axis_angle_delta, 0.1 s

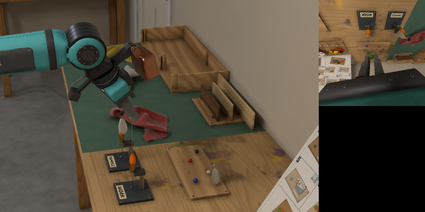R 512 181 234, 42 26 -87, -53 85 0, 13. Camera 643 -936 826, -5 89 -45, 100 6 1

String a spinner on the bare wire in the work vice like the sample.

position: 0.0 0.0 -0.6; gripper: 0.8
